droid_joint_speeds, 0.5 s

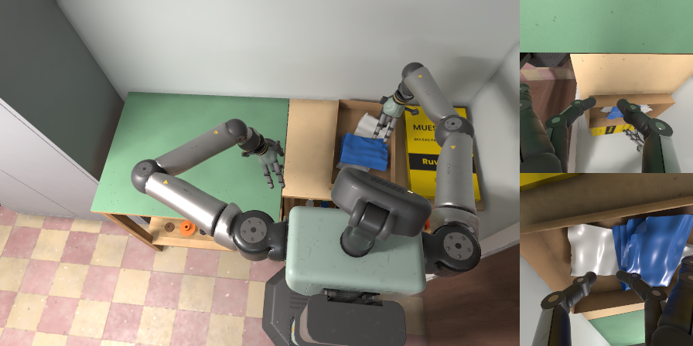R joints 91 15 -115 38 -69 34 -53, 694 -189 899, -4 25 -97, -99 14 7, 28, tips 0 -24 145, 23 102 130, 0 22 147, -23 103 129. L joints 90 70 -94 128 -61 3 -34, 451 203 972, 16 -42 -89, 98 0 18, 30, tips 0 25 145, 23 -102 129, 0 -23 147, -23 -102 129. Torso joints 754. Base. Camera -157 145 2150, 42 10 -90, 10 -99 -6

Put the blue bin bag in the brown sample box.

[0.01, 0.26, 0.11, 0.69, -0.12, -0.54, 0.58, 0.78, 0.000, 0.000, 0.000, 0.000, 0.000, 0.000, 0.000, 0.000, 0.000, 0.000, 0.000, 0.000, -0.01, 0.00, 0.00, 0.00, 0.01, -0.01, -0.01, 0.76, 0.000, 0.000, 0.000, 0.000, 0.000, 0.000, 0.000, 0.000, 0.000, 0.000, 0.000, 0.000, 0.003, 0.000, 0.000, 0.000]
